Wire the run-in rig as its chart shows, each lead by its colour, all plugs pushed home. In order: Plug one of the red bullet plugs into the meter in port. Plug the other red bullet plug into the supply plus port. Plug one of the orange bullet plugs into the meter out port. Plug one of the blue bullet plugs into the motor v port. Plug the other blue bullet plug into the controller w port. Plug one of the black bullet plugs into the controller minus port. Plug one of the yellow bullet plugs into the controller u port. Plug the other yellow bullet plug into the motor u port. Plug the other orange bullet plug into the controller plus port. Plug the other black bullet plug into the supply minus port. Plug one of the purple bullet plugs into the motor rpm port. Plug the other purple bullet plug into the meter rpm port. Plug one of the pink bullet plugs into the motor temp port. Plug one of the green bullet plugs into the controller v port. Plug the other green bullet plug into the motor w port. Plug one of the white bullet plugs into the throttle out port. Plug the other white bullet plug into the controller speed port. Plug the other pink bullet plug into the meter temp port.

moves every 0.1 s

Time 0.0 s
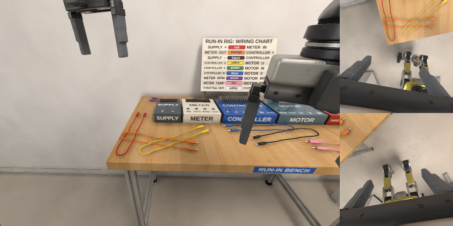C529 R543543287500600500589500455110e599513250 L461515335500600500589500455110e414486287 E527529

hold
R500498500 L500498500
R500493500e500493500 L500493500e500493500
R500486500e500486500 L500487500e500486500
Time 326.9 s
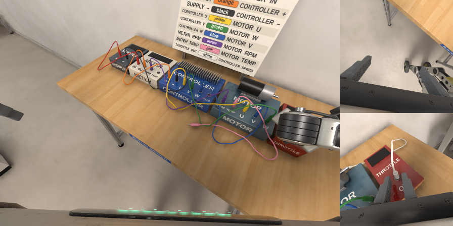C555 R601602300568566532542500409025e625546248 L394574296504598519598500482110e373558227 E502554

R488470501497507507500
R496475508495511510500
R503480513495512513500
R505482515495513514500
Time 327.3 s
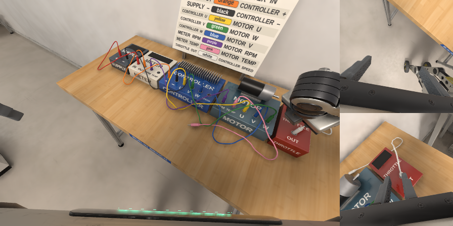C555 R600591303560578517528500404025e625543250 L394574296504598519598500482110e373558227 E502554

R505484515496513514500
R504486516497513515500
R504487517498513515500
R504489518499513514500
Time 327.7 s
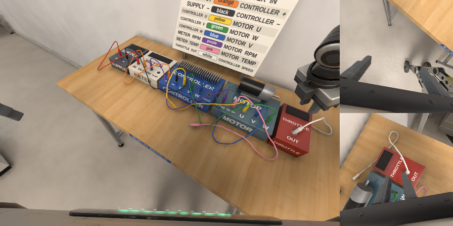C555 R602585310543590504508500400025e624540253 L394574296504598519598500482110e373558227 E502554

R504492518499513514500
R505494519500513515500
R505497520501512515500e498496506
R505499520501512514500
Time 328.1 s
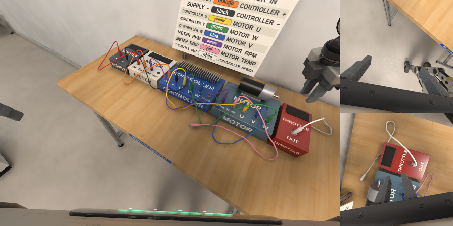C555 R604583319523597497490500401025e623539256 L394574296504598519598500482110e373558227 E502554

R505501521502513514500
R505502522503513514500
R505502522504513514500
R505502522504513514500
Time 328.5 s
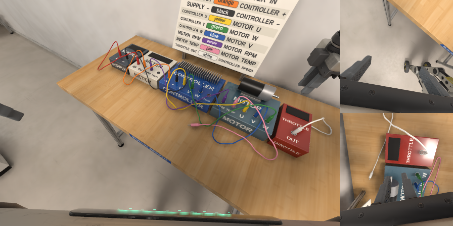C555 R606584328501600499470499405025e622540259 L394574296504598519598500482110e374558227 E502554

R504502523505513514500
R504502523506513513500
R505502523506513513500
R506502523507512513500
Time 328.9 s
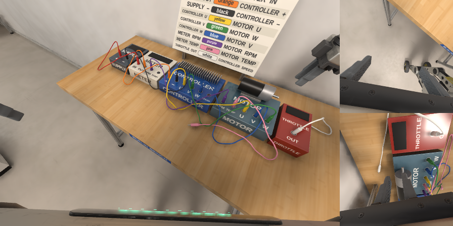C555 R608585338481598509453499412025e620542262 L394574296504598519598500482110e374558227 E502554

R506504523508512512500
R506507522508513511500
R505512521508513511500
R504518518509512511500
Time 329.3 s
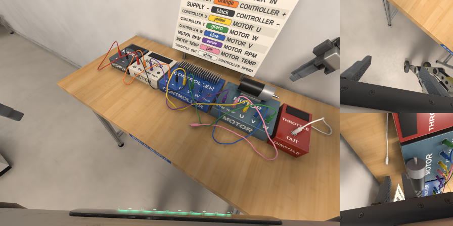C555 R610589347468592525437499422025e619544262 L394574296504598519598500482110e374558227 E502554

R503525515509512510500
R503533512509512509500
R502539510509511508500
R502542507509510507500e501515491
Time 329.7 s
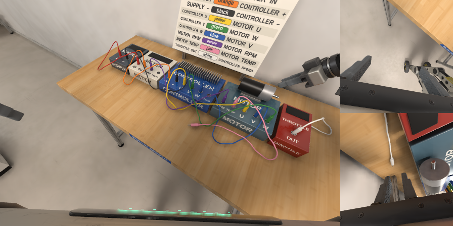C555 R611603352462583542425499434025e619551259 L394574296504598519598500482110e374558227 E502554

R501540505507508506500
R501532503506506505500
R500521502504504503500
R500509501
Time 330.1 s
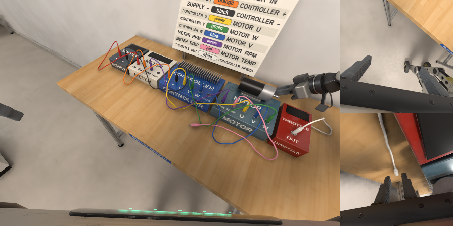C555 R612615353461577551420499440025e618557257 L394574296504598519598500482110e373558227 E502554

hold
R499500500500500500500
hold
R500500500500499500500
R501497500500497500500
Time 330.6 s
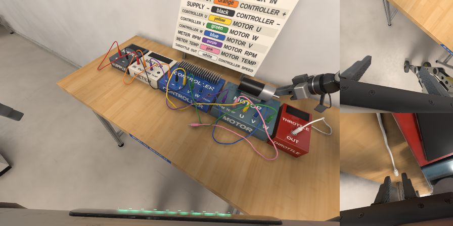C555 R612615353461577551420499440025e618557257 L394574296504598519598500482110e373558227 E502554

R501495501500494500500
R501495502500490500500
R502498503500488500500
R502501503501488500500
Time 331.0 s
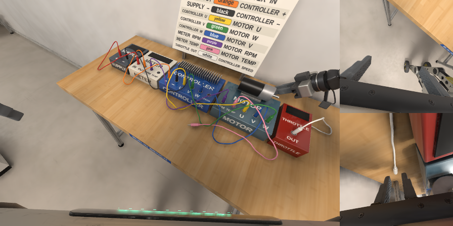C555 R612614354455577545429499430025e616557262 L394574296504598519598500482110e373558227 E502554

R501503502501489500500
R501504501500492500500
R501504501500495500500
hold
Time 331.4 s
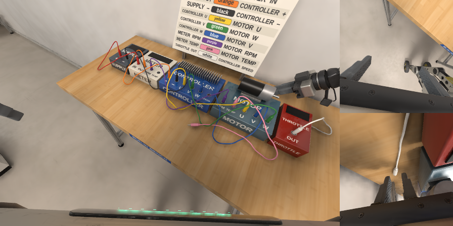C555 R613615355449576540438500421025e611558269 L394574296504598519598500482110e373558227 E502554

R500501500500499499500
hold
hold
R495503505499500500505
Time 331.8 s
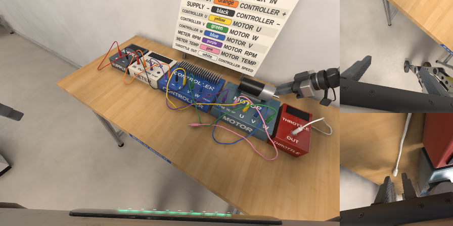C555 R613615355449577539439500421025e611558269 L394574296504598519598500482110e373558227 E502554

R489506509
R485509512
R486510511
R489511509
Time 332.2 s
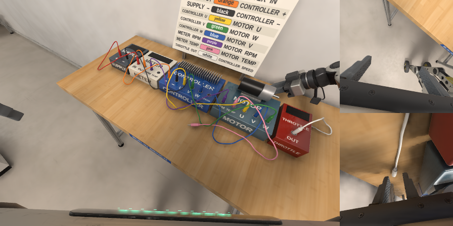C555 R607619359449577539439500421030e606559274 L394574296504598519598500482110e373558227 E502554

R494512505
R498511502
R500507500
R500503500
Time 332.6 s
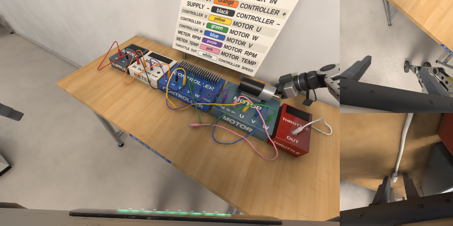C555 R606623360449577539439500421030e603560277 L394574296504598519598500482110e373558227 E502554

hold
hold
R500500500500501500470
hold
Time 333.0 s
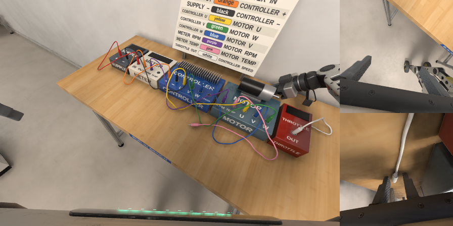C555 R606623360449577539439500421022e603561277 L394574296504598519598500482110e373558227 E502554

R500500500500500500500
hold
hold
hold
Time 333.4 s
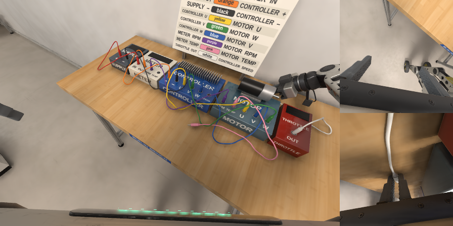C555 R606623360449577539439500421011e603561277 L394574296504598519598500482110e373558227 E502554

R500490500500499499500
R500478499499498498500
R501466499498497498500
R501459499497496498500
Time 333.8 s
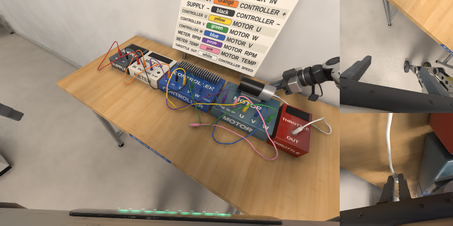C555 R606615360450578537441500419011e607558274 L394574296504598519598500482110e373558227 E502554

R501456499497496497500
R499455498497496496500
R498455496497495495500e509476499
R496456494497494494500
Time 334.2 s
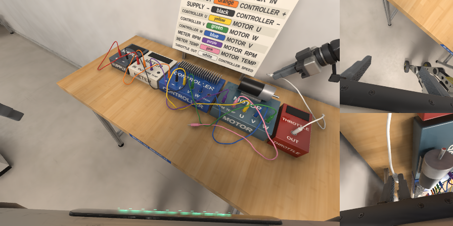C555 R606598360452582531445500416011e611549274 L394574296504598519598500482110e373558227 E502554

R488465488495491492500
R481477480494489489500
R477486476494488487500
R476490475494487487500
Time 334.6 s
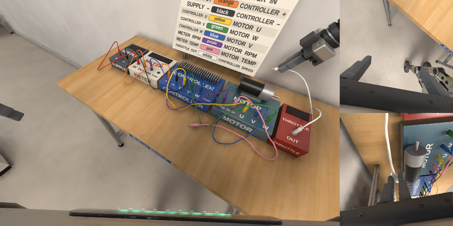C555 R599584352463591517459501409011e614543271 L394574296504598519598500482110e374558227 E502554

R475492475494487487500
R475493476495487487500
R475493476496487486500
R475493477496487486500
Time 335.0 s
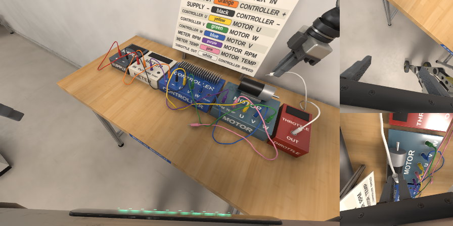C555 R588581341481598505477501403011e616541270 L394574296504598519598500482110e373558227 E502554

R475494479497487486500
R474495482498487486500
R473497486499488486500
R473498489499488486500
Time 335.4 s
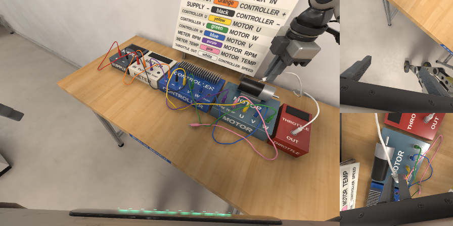C555 R578579334499600501494501400011e613540273 L394574296504598519598500482110e373558227 E502554

R472500491500487486500e486492518
R471501494501487486500e484484520
R470502497501487486500e479482523
R470503500502488486500e476482524
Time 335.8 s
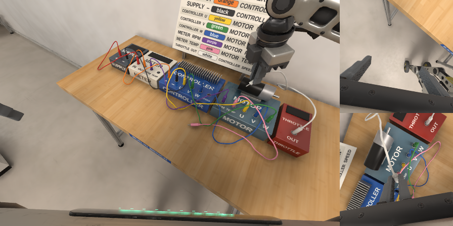C555 R566579331520598503513500401011e606534282 L394574296504598519598500482110e374558227 E502554

R469505503503488486500e471480524
R468507505504487486500e468481524
R467506506505487487500e463478523
R467507507505487487500e461483521
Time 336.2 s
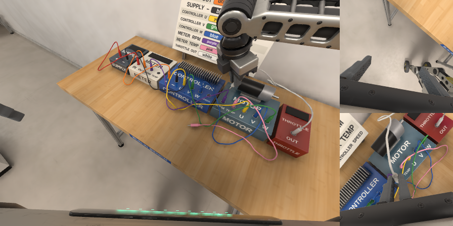C555 R553582333539591513531500405011e593526292 L394575296504598519598500482110e374558227 E502554

R467506507505488487500e460490519
R468506508506488487500e457490517
R476504512507487487500e463490512
R485503517508487488500e471495508
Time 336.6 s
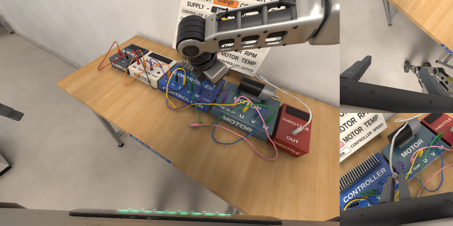C555 R538584337554578531550500414011e575521299 L394574296504598519598500482110e374558227 E502554

R498508520508488490500
R508516521507489491500
R509528515505492493500
R503537506504495496500
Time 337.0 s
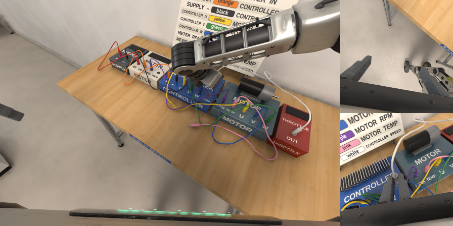C555 R540591345558567547563500422011e571525301 L394574296504598519598500482110e373558227 E502554

R500534501503497498500
R500524500501498498500
R500513500500499499500
hold
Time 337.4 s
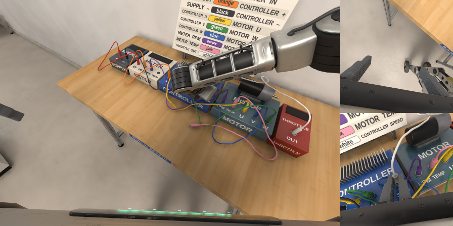C555 R540602345558564550565500424011e568532302 L394574296504598519598500482110e374558227 E502554

hold
hold
R500500499501500499500
R499502499503500496500
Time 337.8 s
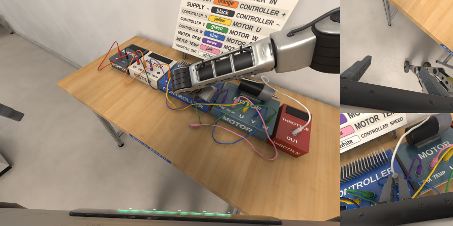C555 R540602345558564551565500424011e568532302 L394574296504598519598500482110e374558227 E502554

R499504500504500496500
R500505500502500498500
R500505500
R500506500
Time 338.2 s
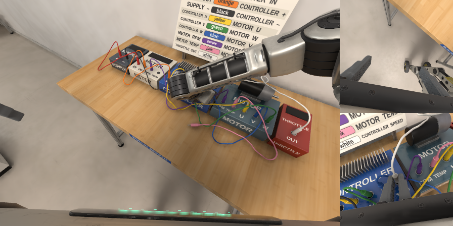C555 R539604345561560553565500424011e566534302 L394574296504598519598500482110e374558227 E502554

R500506500
R500508500
R500511500
R500513500
